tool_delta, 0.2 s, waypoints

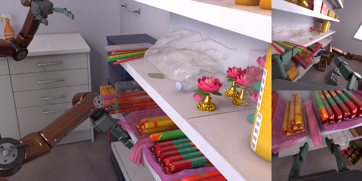R -34 681 1074, 61 77 20, 32 0 -95, 70. L -360 228 1413, 73 30 -61, -66 7 -75, 138. Camera 1491, 0 39 92, 100 -1 0

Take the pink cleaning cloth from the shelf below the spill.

R500497559501501499500 L500500500
